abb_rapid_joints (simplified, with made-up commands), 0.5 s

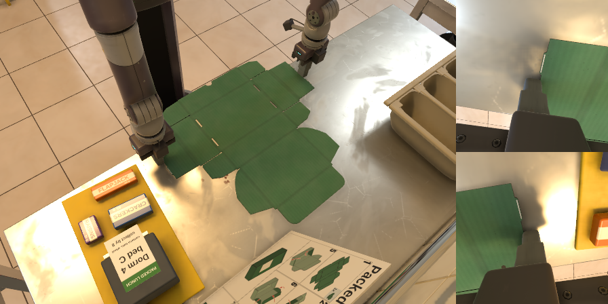R joints 11 51 27 90 -8 11 -4, 432 -264 13, 1 -3 -100, 2 -100 3, 0. L joints 11 50 28 90 -6 11 -4, 427 266 13, 0 2 -100, 1 -100 -2, 0. Torso joints 832. Base. Camera 839 -371 776, -36 31 -88, 60 80 4
T_ROB_R: MoveAbsJ [10.6,50.7,27.4,90.5,-8.0,10.5,-3.7], v10, fine, tool0;
T_ROB_R: g_MoveTo 0.0;
T_ROB_L: MoveAbsJ [11.2,50.0,28.4,90.2,-6.1,10.9,-4.5], v10, fine, tool0;
T_ROB_L: g_MoveTo 0.0;
Set_torso [832.3];
Set_base [0.0,0.0,0.0];

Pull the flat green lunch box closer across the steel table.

T_ROB_R: MoveAbsJ [9.4,45.2,26.5,94.6,-4.4,13.4,-5.5], v80, fine, tool0;
T_ROB_L: MoveAbsJ [9.9,44.6,27.5,94.2,-3.1,13.6,-6.3], v80, fine, tool0;
T_ROB_L: g_MoveTo 0.4;
